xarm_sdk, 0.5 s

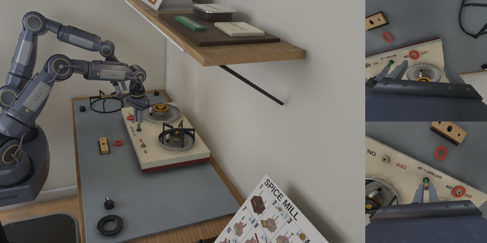R 583 10 137, 1 -1 -100, -51 86 -1, 13. L 545 200 199, 25 -9 -96, 34 94 0, 96. Base. Camera 348 -1190 827, 31 81 -50, 94 -33 4
right.set_servo_cartesian([582.9, 10.0, 136.5, -179.5, 0.1, -149.7])
right.set_gripper_position(99)
left.set_servo_cartesian([544.6, 200.0, 198.8, 179.8, 15.3, 160.1])
left.set_gripper_position(738)
base.move(0.0, 0.0, 0.0)

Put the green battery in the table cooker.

right.set_servo_cartesian([582.6, 10.4, 123.0, -179.5, 0.1, -149.7])
right.set_gripper_position(65)
left.set_servo_cartesian([544.7, 200.0, 198.7, 179.8, 15.3, 160.1])
